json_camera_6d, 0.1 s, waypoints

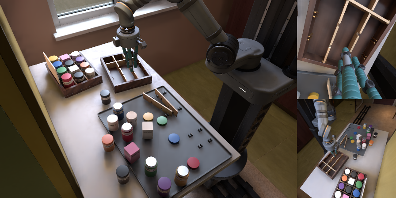R -83 -161 1127, 3 69 72, -1 -72 69, 25. Camera 779, 2 -70 -72
{"arm": {"position": [-0.083, -0.161, 1.127], "rotation": [-0.999, 0.031, 0.016, -0.012, -0.725, 0.689], "gripper": 0.025}}

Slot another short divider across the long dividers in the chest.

{"arm": {"position": [-0.035, -0.106, 1.074], "rotation": [-0.961, -0.184, 0.206, 0.275, -0.693, 0.666], "gripper": 0.025}}
